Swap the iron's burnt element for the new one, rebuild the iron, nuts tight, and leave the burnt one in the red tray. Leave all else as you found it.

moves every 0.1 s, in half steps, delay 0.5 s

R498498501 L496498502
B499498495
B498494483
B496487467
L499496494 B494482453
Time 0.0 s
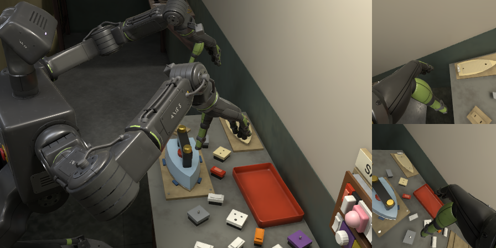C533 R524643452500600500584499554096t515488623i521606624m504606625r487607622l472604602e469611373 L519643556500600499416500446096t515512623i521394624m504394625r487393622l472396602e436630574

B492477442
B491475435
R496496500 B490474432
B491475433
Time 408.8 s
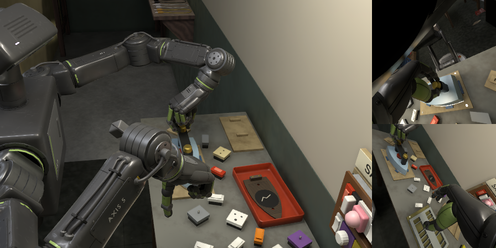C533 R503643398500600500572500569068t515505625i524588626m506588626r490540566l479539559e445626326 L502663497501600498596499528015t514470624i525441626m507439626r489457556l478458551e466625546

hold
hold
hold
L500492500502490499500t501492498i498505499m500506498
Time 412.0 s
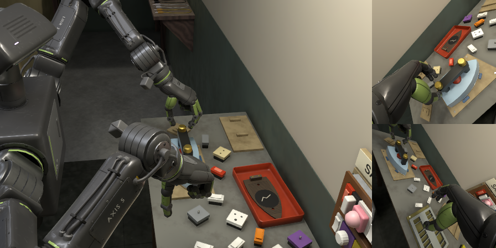C533 R503643398500600500572500569068t515505625i524588626m506588626r490540566l479539559e445626326 L502660497502600501400502492036t515479624i524427625m506428625r490459566l479461560e431580549

L498498501500402500500e551512436
L498500501498402501500e560540463
L499500503498402501500
L497500503498402501500
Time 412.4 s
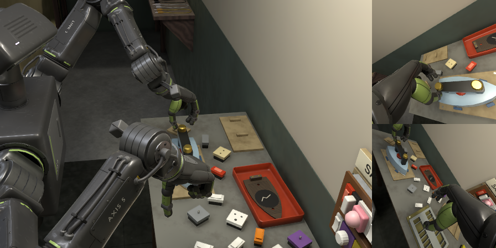C533 R503643398500600500572500569068t515505625i524588626m506588626r490540566l479539559e445626326 L502660497502600500424501435036t515479624i524427625m506428625r490459566l479461560e441582542

L498498501500406500500
L498502501500416500500
L497506503500428500500e518516481
L497510503498448501500e505498472
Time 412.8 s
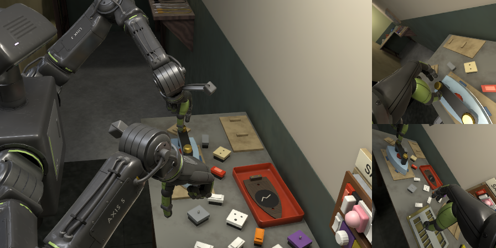C533 R503643398500600500572500569068t515505625i524588626m506588626r490540566l479539559e445626326 L502661496502600499489500401036t515479624i524427625m506428625r490459566l479461560e453585529

L497512503498468501500e497486464
L496506502500484500500e495488474
hold
L499498503
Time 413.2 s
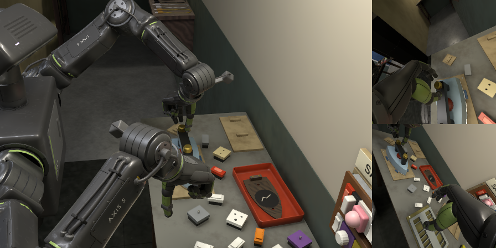C533 R503643398500600500572500569068t515505625i524588626m506588626r490540566l479539559e445626326 L502661496502600500559499419036t515479624i524427625m506428625r490459566l479461560e461592521

hold
hold
hold
L498500501500502500500t500495500i500504500m500504500
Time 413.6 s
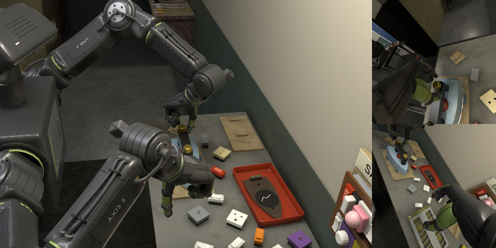C533 R503643398500600500572499569068t515505625i524588626m506588626r490540566l479539559e445626326 L502663496501600499571498429036t515479624i524427625m506428625r490459566l479461560e460589516

L498500501500504500500
L498500501500506500500i500504500m500504500
L498500501500506500500t500496500i500504500m500504500e503504507
L496498502500506500500t500496500i500504500m500504500e503506512
L496498502499508498500t500496500i500504500m500504500e502506510
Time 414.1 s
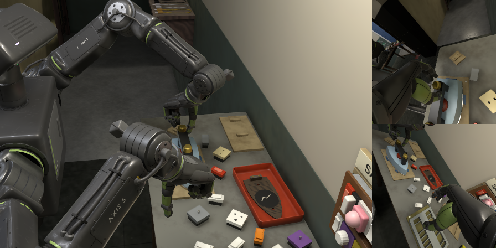C533 R503643398500600500572500569068t515505625i524588626m506588626r490540566l479539559e445626326 L502663496501600499570498429034t515478624i524428625m506429625r490459566l479461560e460590516

L499498503499516498500t500496500i500504500m500504500
L499498503500528500500t500501500i500504500m500504500
L496498502500550500500i500504500m500499500
L498498501500574500500i500505500m500499500
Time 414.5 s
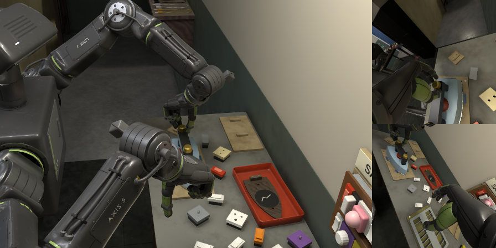C533 R503643398500600500572500569068t515505625i524588626m506588626r490540566l479539559e445626326 L502663496501600499567499426024t515473624i524433625m506434625r490459566l479461560e460590517

L498498501500590500500t500497500i500501500m500502500
L498498501500596500500t500490498i499503499m500505499r500500498l500500498e478490549
L498498501499598498500t501485496i499506497m500508497r500500497
L499498503499600498500t501484495i498508497m500508497l501500497
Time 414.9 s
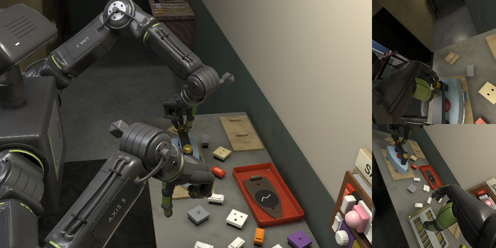C533 R503643398500600500572500569068t515505625i524588626m506588626r490540566l479539559e445626326 L502664496501600499548499412019t515472625i524438625m506437625r490459566l479461560e459589519

L497498503500600500500t501484495i499508497m500508497r500500497
L499498503500598500500r500500497l501499497e460508579
L499498503499598498500
L499498503499600498500r500500497l500500498
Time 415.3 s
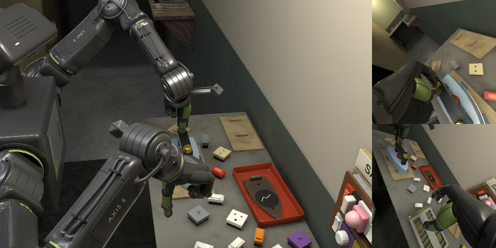C533 R503643398500600500572499569068t515505625i524588626m506588626r490540566l479539559e445626326 L502663496501600499488499401017t516470624i524438626m506438626r490459565l479461559e455587525

L499498503500600500500i498507498l500500498e452542589
L499498503500598500500
L499498503499592498500r500499497l500499498
L499498503499586498500e469550555
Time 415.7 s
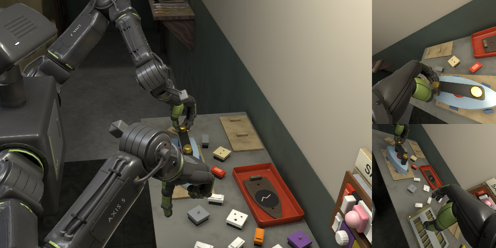C533 R503643398500600500572499569068t515505625i524588626m506588626r490540566l479539559e445626326 L502663497500600500423500436015t516469624i524439625m506439625r490460562l479461556e448587542

L499498503500580500500
L501498502500578500500t500485496r500499499l500499499e497560534
L501498502500576500500e514582531
L499498503500580500500e529594520
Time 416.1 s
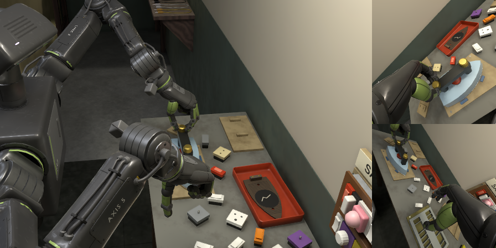C533 R503643398500600500572499569068t515505625i524588626m506588626r490540566l479539559e445627326 L502663497501600500400501506015t516469624i524439625m507439625r490460559l479460553e438596561

L499498503500586500500t499484495r500499499l500499499e536584506
L499498503499592503500
L501498502501598502500
L500500500500602500500
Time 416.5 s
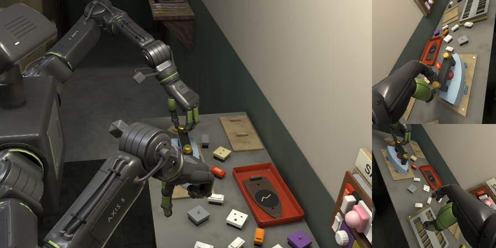C533 R503643398500600500572499569068t515505625i524588626m506588626r490540566l479539559e445626326 L502663497502600500426501567015t516469624i524439625m507439625r490458557l478459551e435613572

L498498501500602500500
L498498501501602502500e569508437
L500500500501602502500t499486495i499509497m499509496e568490426
L498498501501602502500
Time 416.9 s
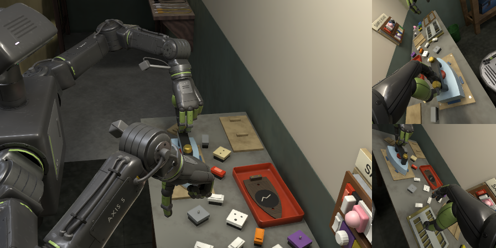C533 R503643398500600500572500569068t515505625i524588626m506588626r490540566l479539559e445626326 L502663497501600500485500599015t516469624i524438625m507438626r490457556l478458551e444626570

L498498501503602501500e557490420
L497498499503600501500e545472423
L497498499503598501500e527434427
L497498499502592499500e512406427
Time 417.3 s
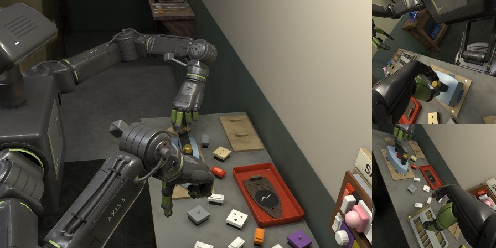C533 R503643398500600500572500569068t515505625i524588626m506588626r490540566l479539559e445626326 L502664497502600498558501582015t516468624i524438625m506438626r490457556l478458551e458628558

L498496501504588498500e502408429
L498496501503576501500e498436442
L498498501503554501500e498462461
L498498501502532499500
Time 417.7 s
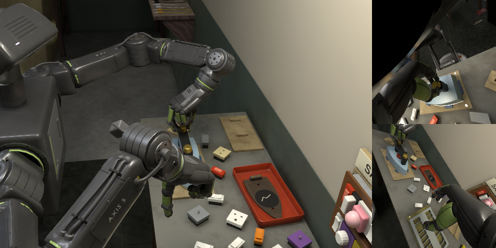C533 R503643398500600500572500569068t515505625i524588626m506589626r490540566l479539559e445626326 L502664497501600498598500521015t515469624i524439625m506438625r490457556l478458551e467622543

hold
hold
Lt500490498i499505499m500506498
hold
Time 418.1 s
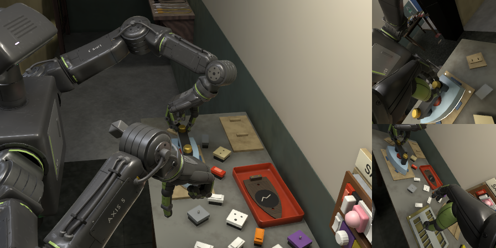C533 R503643398500600500572500569068t515505625i524588626m506588626r490540566l479539559e445626326 L502664496501600498594499467015t515469624i524439625m506438625r490457556l478458551e467607532

L498494501500496500500t500494499i499503500m500504499
L498488501500486500500t500499500i500501500m500501500
L496484502500470500500t500502499i500499499m500498499e495492502
L496484502500452500500t500504499i500497499m500497499e493492510
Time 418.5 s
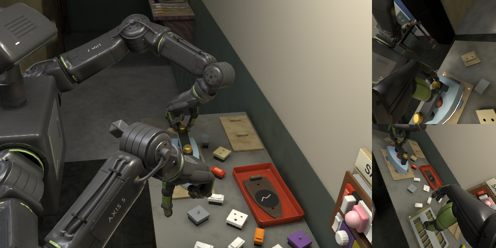C533 R503643398500600500572500569068t515505625i524588626m506588626r490540566l479539559e445626326 L502664496501600499592498462015t515469624i524439625m506438625r490457556l478458551e467607531

L496488502500434500500t500509499i500490499m500490499r500501502l500501501e492498521
L499494503500418500500t500508500i499489500m500491500r500501504l500501503e485500535
L500498504500408500500t500505500i499493500m500494500l501502506e480510555
L497498503500404500500r500501506l501501504e474524575
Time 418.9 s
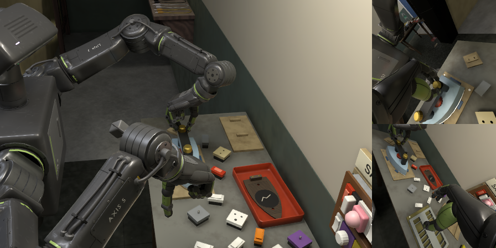C533 R503643398500600500572500569068t515505625i524588626m506588626r490540566l479539559e445626326 L502662496501600499596499473018t515471625i525438626m506437626r490457556l478458551e467606531

L496500502500402500500e466542587
L496498502500402500500r500501505l500500502e460546588
L497498503499402498500r500500502e449536583
L499496503499402498500r500500502
